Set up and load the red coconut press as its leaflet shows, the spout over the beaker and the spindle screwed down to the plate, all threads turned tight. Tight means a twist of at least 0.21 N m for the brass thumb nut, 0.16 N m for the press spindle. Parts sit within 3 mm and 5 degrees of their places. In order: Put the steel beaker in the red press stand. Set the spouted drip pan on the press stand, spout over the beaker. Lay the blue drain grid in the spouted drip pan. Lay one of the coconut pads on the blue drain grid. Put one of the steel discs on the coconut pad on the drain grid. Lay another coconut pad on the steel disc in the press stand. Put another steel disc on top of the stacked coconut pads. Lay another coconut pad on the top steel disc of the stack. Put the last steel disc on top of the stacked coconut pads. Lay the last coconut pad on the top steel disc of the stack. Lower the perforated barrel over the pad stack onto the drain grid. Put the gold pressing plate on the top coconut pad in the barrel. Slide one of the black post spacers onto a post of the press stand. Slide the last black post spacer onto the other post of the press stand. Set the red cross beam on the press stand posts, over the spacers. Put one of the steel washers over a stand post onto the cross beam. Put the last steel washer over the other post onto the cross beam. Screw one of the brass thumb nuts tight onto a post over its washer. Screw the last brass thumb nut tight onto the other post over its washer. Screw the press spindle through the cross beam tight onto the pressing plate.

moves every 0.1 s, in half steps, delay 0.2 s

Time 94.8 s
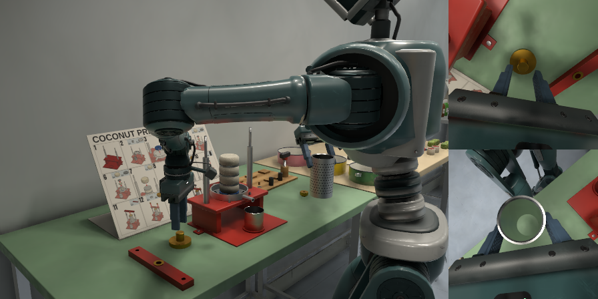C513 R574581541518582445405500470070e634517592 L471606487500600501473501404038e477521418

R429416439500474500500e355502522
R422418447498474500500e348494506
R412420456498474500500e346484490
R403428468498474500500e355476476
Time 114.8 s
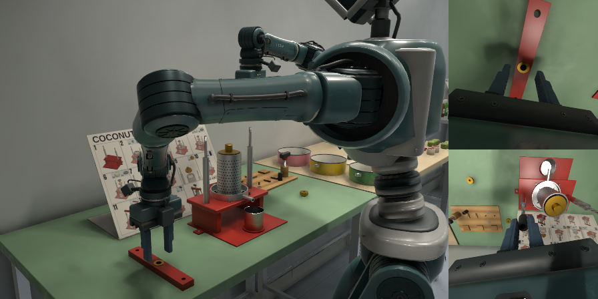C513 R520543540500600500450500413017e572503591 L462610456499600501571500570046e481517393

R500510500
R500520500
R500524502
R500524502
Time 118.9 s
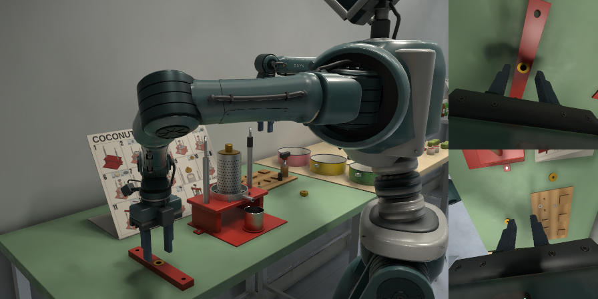C513 R535562572500600499428501569026e604512599 L462611456499600501571500570046e481517393

R513526531500584500500
R513528531500584500503
R515528531500586500500
R515528531500586500500
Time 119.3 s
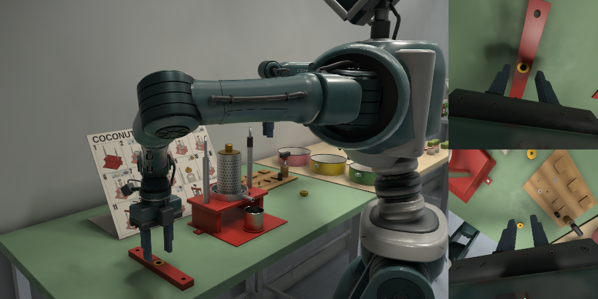C513 R538568578500600499482501598026e609514598 L462610456499600501571500570046e481517393

R515528529500584500500
R515528531500584500500
R515528533500584500500e518502495
R515532533500586500500e516500497
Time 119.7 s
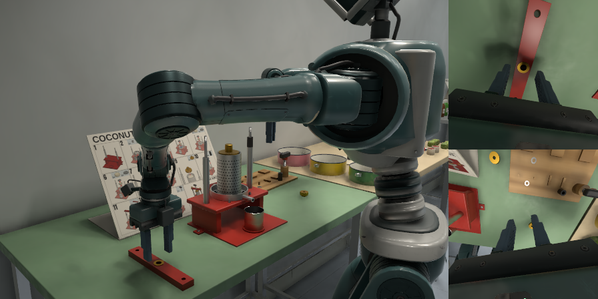C513 R541574585500600499543501590029e614516598 L462610456499600501571500570046e481517393

R515534533502586500500e514502497
R517536535500584500500e516506499
R518538539500586500500e516506497
R518540541500584500500
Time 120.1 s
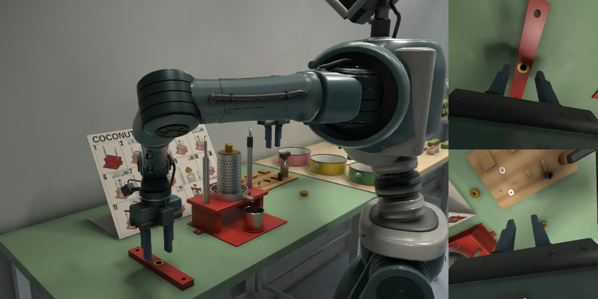C513 R544581592500600499588500547029e618517597 L462610456499600501571500570046e481516393

R522548547500580500500
R528558557500572500500
R531566565500546500500
R531568565500518500500
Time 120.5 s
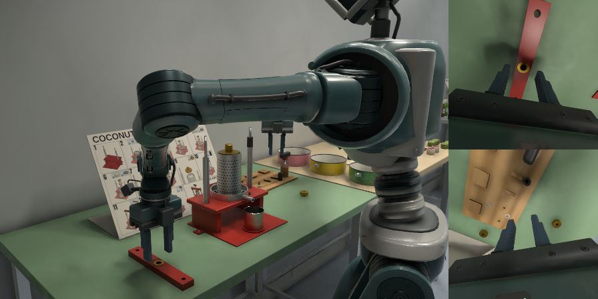C513 R548591602500600499599500488029e621518596 L462610455499600501571500570046e481517393

R520558545502504500500
R509544520
R502524504
hold
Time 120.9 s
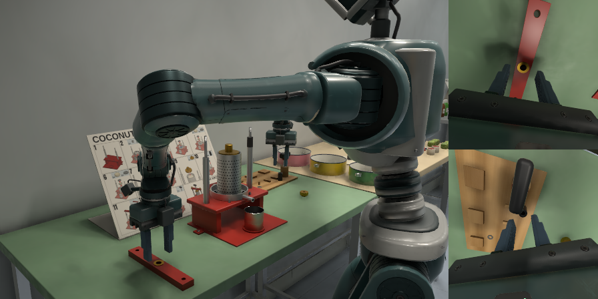C513 R554604613500600499596500473029e621520596 L462610456499600501571500570046e481517393

hold
hold
R500506500
R498516500
R498530500
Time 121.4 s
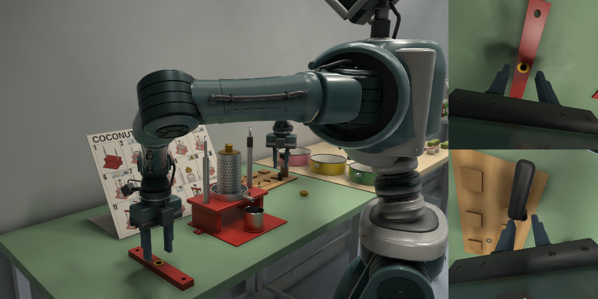C513 R554606613500600500596500473029e620521596 L462610456499600501571500570046e481517393

R500536500
R500532500
R500522498
R500512500
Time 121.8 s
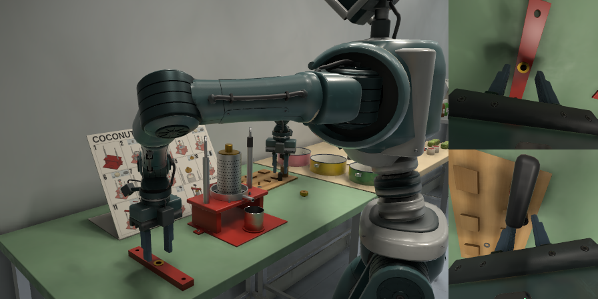C513 R554611613500600500596500473029e618522597 L462610456499600501571500570046e481517393

hold
hold
R500500500500500500480
hold
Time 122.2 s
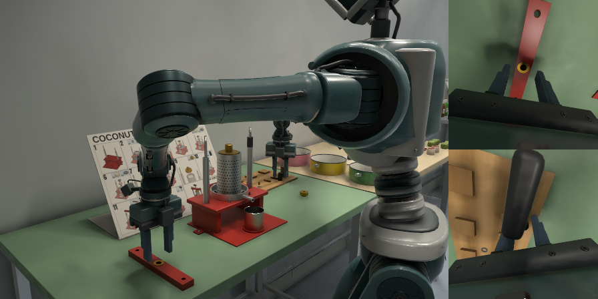C513 R554614613500600500596500473029e617523597 L462610456499600501571500570046e481517393

hold
hold
hold
hold
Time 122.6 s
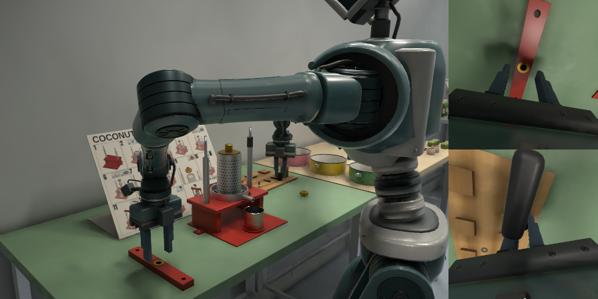C513 R554614613500600500596500473017e617523597 L462610456499600501571500570046e481517393

R498484498
R494466490
R479450467500498500500
R464442442500496500500
R451434426500488498500e484488505
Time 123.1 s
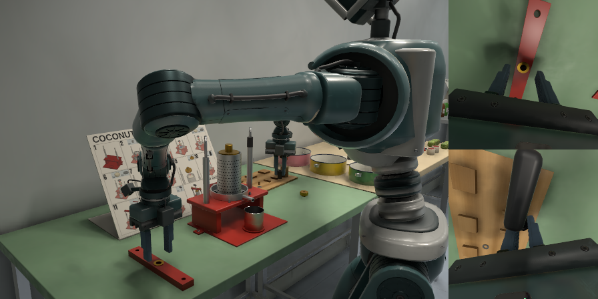C513 R553611612499600500596500473016e618522597 L462610456499600501571500570046e481517393

R447430418500480500500e470484507
R446428414498474500500
R446428414498470500500
R446428414500466500500
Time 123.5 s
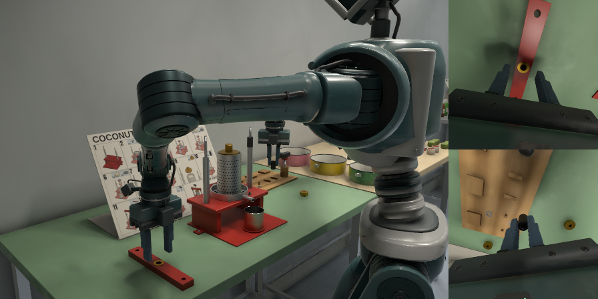C513 R544597598500600500598500482016e615519598 L462610456499600501571500570046e481517393

R446428412500464500500
R446430414498462500500
R446432412498460498500e420474497
R446432412500460500500e414468490
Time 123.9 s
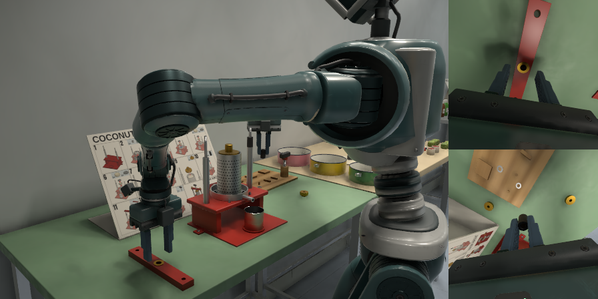C513 R532582579500600500600500506016e604517599 L462610456499600501571500570046e481516393

R444432412500460500500
R444434412500460500500
R444434412498462500500
R444436412498464500500
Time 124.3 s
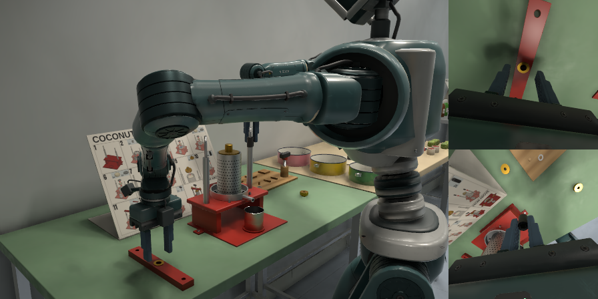C513 R521567560500600500593500536016e586511597 L462611455499600501571500570046e481517393

R442436409500466500500
R440440405500470500500e408462442
R440444405500476502500e417460436
R440450403500482502500
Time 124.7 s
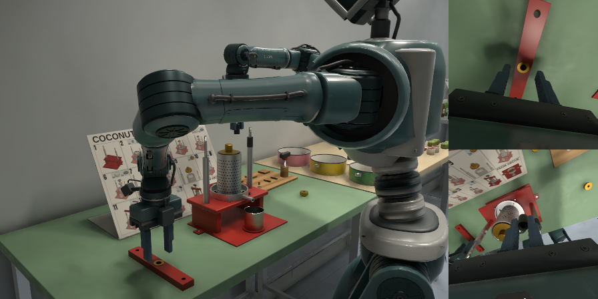C513 R508553541501600500580500560016e566504588 L462610456499600501571500570046e481517393

R440456403498490500500
R442474409498496500500
R447490420
R466510449
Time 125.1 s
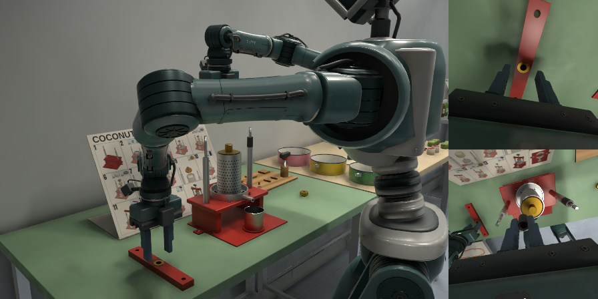C513 R496542520501600499571500570016e548497573 L462610456499600501571500570046e481517393

R485522475
R496520494
hold
hold
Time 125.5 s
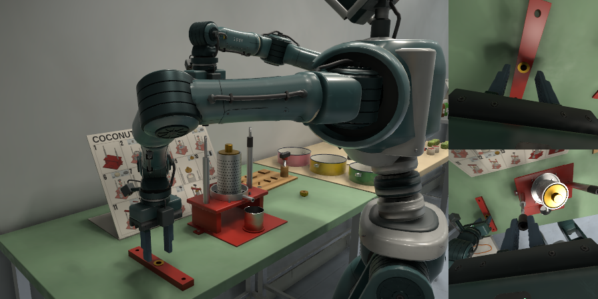C513 R488543508501600499571500571016e539496562 L462610455499600501571500570046e481517393

hold
hold
hold
R500500502
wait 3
R500510500
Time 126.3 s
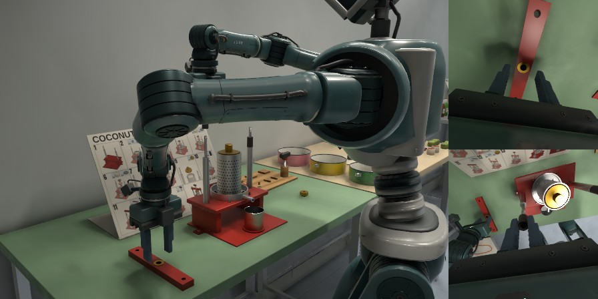C513 R488544508500600499571501570016e539497562 L462610456499600501571500570046e481517393

R502520500
R502526500
R500524500
R500522498
R500524500
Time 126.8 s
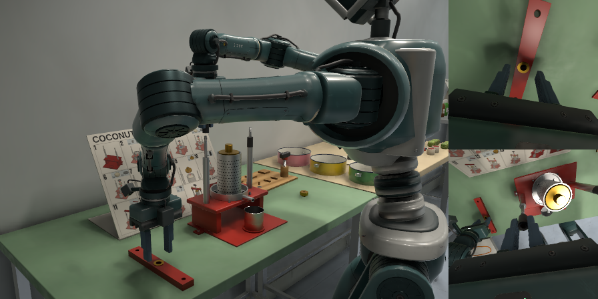C513 R488547508501600499571500570016e539499563 L462610456499600501571500570046e481517393

R500536500
R500546500
R500550500
R500546500
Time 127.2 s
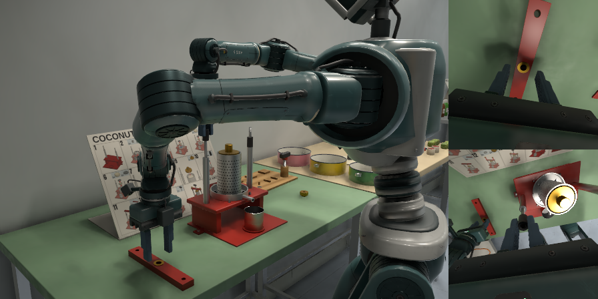C513 R488553508500600499571501570016e539501564 L462610455499600501571500570046e481517393

R500534500
R500522500
R500510500
hold
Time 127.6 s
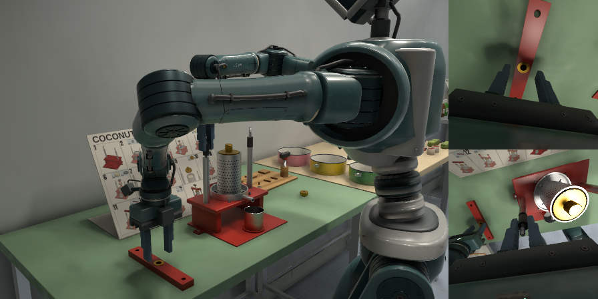C513 R488562508501600499571500570016e538506564 L462610456499600501571500570046e481517393

hold
R500500500500500500511
hold
hold
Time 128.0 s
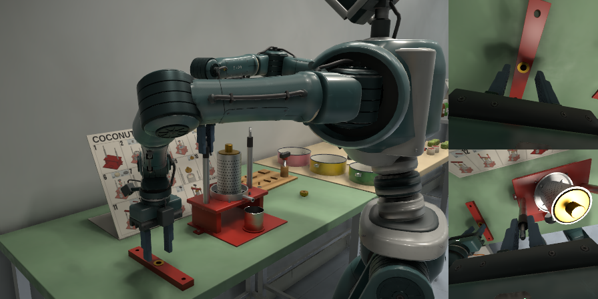C513 R488564508500600499571501570016e538507564 L462610456499600501571500570046e481517393

hold
R500498500
R500484500
R500464500
R500444502
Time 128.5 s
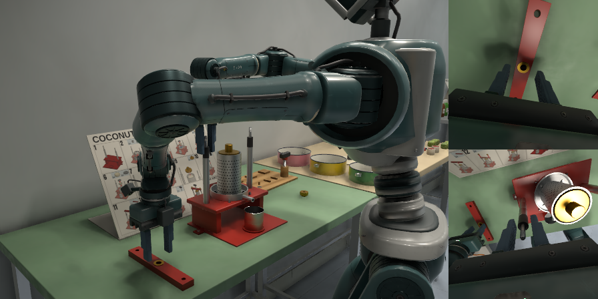C513 R488564508500600499571501570027e538507564 L462610456499600501571500570046e481517393

R504434508
R517442533500502500500
R531456561500506500500
R546484590500518500500
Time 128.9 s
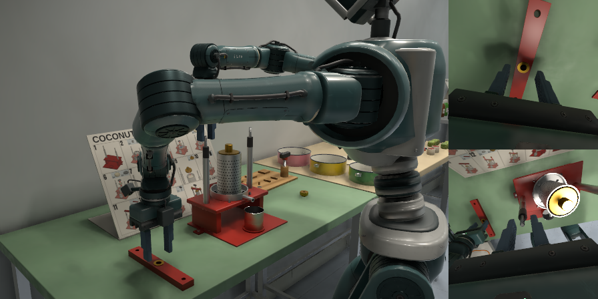C513 R488553509500600499571501570027e539502564 L462610455499600501571500570046e481517393

R556508606500532498500
R559530611500544498500
R557542609500548500500e591516570
R556554606500554500500
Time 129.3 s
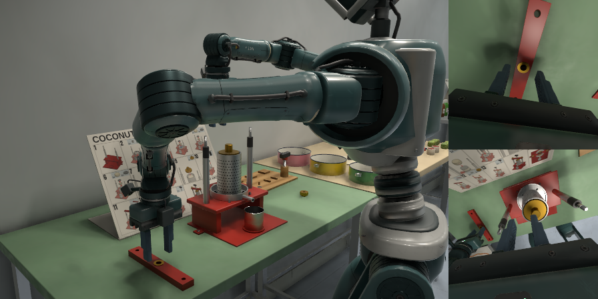C513 R497549526500600499580501560027e552500578 L462610456499600501571500570046e481517393

R556558604500558498500
R554564600500560498500
R552568598500562500500
R550572594500560500500
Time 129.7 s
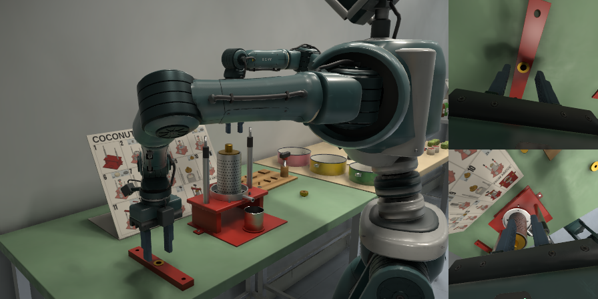C513 R509559549500600499597500525027e571506592 L462610456499600501571500570046e481517393

R548576592500556498500
R546582590502552498500
R544588586502548500500
R541592578500540500500
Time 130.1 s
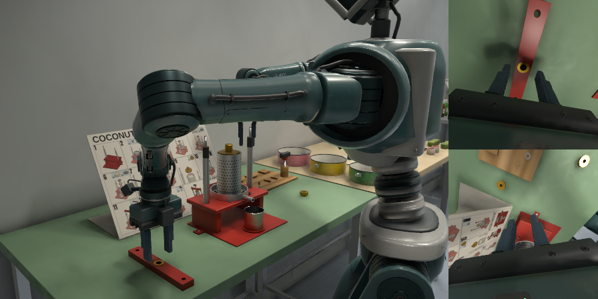C513 R520575570500600498598500481027e590513598 L462610456499600501571500570046e481517393

R537600572500532500500e534522501
R532604559500518500500e516518501
R522600545e502524498 Le502498500
R513578527
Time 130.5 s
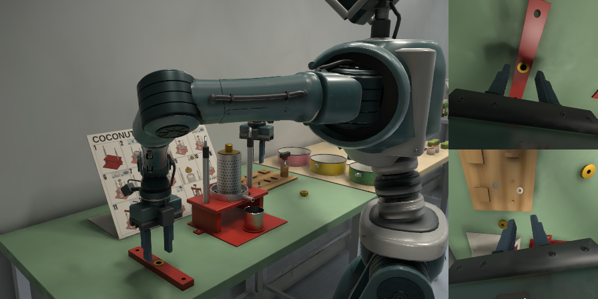C513 R529595587500600499588499452027e600519599 L462610456499600501571500570046e481517393

R506552510502500500500
R502526502
hold
hold
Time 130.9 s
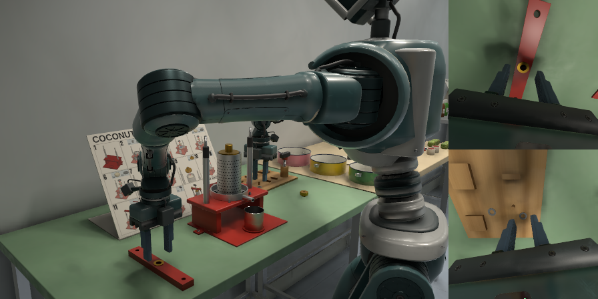C513 R532612593500600499586499449027e599524598 L462610456499600501571500570046e481516393

hold
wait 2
R498498498
hold
hold
